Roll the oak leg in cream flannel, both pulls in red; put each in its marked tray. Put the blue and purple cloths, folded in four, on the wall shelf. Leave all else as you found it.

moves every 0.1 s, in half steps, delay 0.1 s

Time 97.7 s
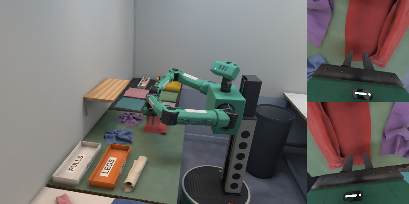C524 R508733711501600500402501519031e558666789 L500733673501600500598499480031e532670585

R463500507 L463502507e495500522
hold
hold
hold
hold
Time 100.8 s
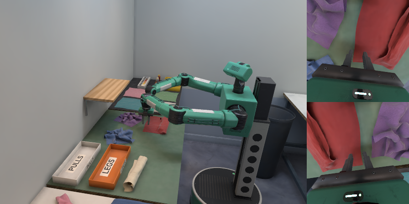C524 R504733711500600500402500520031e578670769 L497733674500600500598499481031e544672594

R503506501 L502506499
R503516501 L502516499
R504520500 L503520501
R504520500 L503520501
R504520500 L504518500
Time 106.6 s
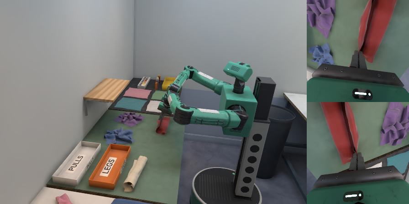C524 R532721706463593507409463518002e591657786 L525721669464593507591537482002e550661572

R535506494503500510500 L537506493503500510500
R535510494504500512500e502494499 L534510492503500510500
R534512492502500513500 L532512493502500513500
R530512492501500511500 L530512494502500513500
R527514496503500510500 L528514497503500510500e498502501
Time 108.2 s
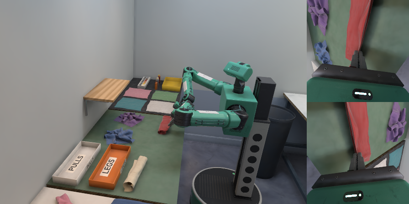C524 R549731703444582511420443516002e590660786 L541731665443582511580558484002e549665572

R514510497500500504500 L514510497
R514510497501500506500 L513512498502500504500
R511512499 L511512499501500506500
R508514498502500504500 L508512498501500506500
R506512499500500504500 L506512499500500504500
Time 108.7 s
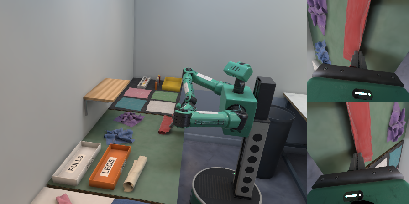C524 R551735703440579512422439515002e588663784 L544735665440579512578561485002e549667573

R506510499501500506500 L506512499500500504500
R504512500 L504510500502500504500
R502512499502500504500 L502510499502500504500
R502510499502500504500 L502510499500500504500
hold
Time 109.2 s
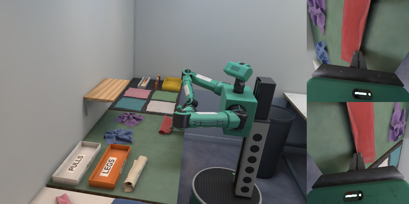C524 R552738702437577512424436515002e587666783 L544738665438577513576564485002e548670575

hold
hold
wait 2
R504498500500502500510 L504498498500500500510
R506498499500502500514 L506498499500500500514
R508498498 L508498498
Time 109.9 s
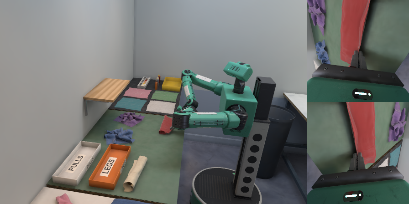C524 R553738702437577513425436515016e586666783 L545738665437577512575564485016e548670575

R510498497 L510498497
R513498498498498496500 L513498498500500496500
R516498497498498492500 L517498498498500492500e501492502
R518498496497500490500 L519500497497500490500
R521500497497500490500 L518500496497500490500
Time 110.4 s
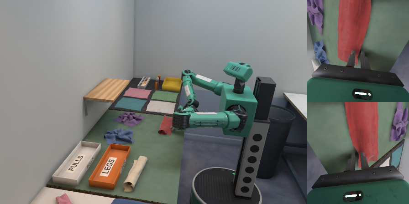C524 R555738702440579512422439515016e587666783 L548738664440579512578561484016e548669575

R516500497497500490500e503494501 L516500497499500489500
R512500496499500489503 L513498498499500489503
R508496498497500486500 L508494498497500486500
R506490499496500482506 L506490499496500482503
R504482500496500482500 L504484500496500482500
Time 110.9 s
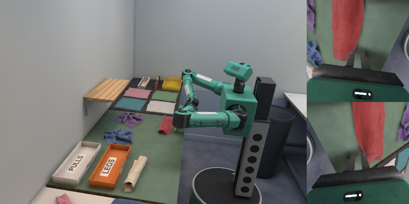C524 R559738701450586510416449517022e588664785 L551738663450586510585551483022e549668573

R504476500495500480503 L502476499496500482503
R502470499497500479500 L500472500497500479500
R497470499497500484500 L500470500497500481500
R498480501497500490500 L500478500499500489500
hold
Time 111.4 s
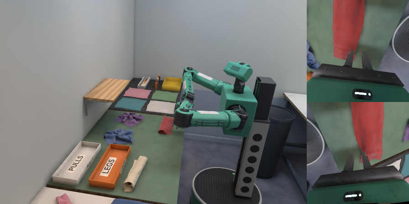C524 R558732701465594506408465518025e591660787 L551731663466594507592535482025e550664570

hold
hold
hold
R499490521499500494503 L492496515497500495510
R498480541498500487505 L483492529496500488520
R496476551497500486500 L477490536497500486500
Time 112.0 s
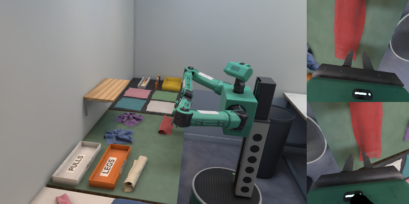C524 R558729706471595506406470519030e595660792 L549730667471595506594530481045e549664573

R495478549497500486500e538492537 L479490535497500486510
R497478548497500486500 L480490532497500486500e492496533
R497476548497500486505 L481490534497500486510
R496476546497500486500 L481490534497500486500
R494476547497500486500 L480490532497500486510
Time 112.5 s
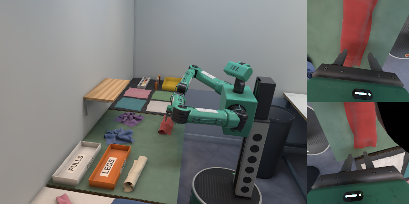C524 R556723721486599503403486519035e605659801 L542728677487599503597514481075e547664583

R494476547497500486500 L478490533497500486500
R497476548497500486505 L478488533497500486510
R496476546497500486500 L480488532497500486500
R496478542497500486500 L483490529498500487500
R499484525 L491494518498500492500
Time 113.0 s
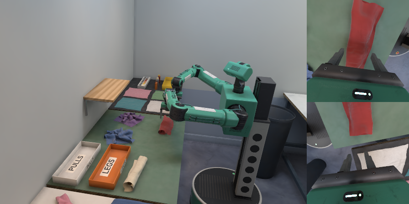C524 R555717733499600500402499519040e612660806 L537726686499600500598501481085e545665593

R502492508 L498498505
hold
hold
hold
R501500497
hold
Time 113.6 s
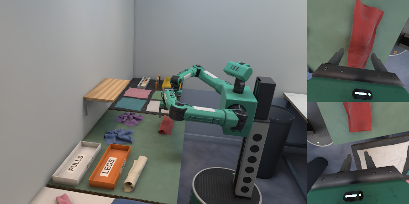C524 R555717734500600500402500520040e613660807 L536726686500600500598500480085e545666594

R500500496
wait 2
R502498499
hold
L501506497
L501520497
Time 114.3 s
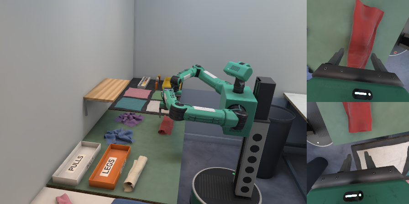C524 R555717734499600500402500520040e612660807 L536726686500600500598500481085e545666594

L500530500
L500534500
L502534499e498516501
L501532497e499514498
Re496494496 L502532499e501516502
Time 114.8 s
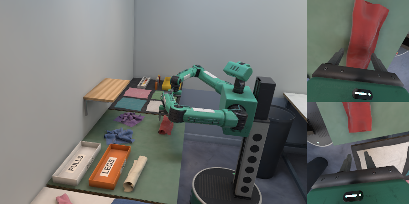C524 R554717734500600500402500520040e612660807 L536735686500600500598500480085e544670594

L501534497
L501524497
L502510499
hold
hold
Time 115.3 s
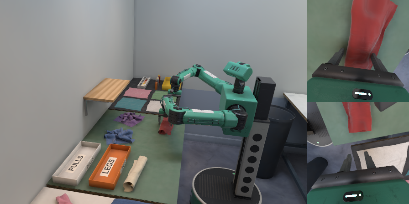C524 R555717734499600500402499520040e612659807 L536741686500600500598500481085e544673595

hold
L501498497500500500495
hold
L502498499501500502497
hold
L502498499500500500495
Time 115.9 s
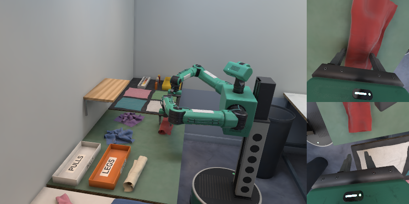C524 R555717734499600500402500520040e613659807 L536741686500600500598500480077e544673595

hold
L501498497500500500496
hold
hold
hold
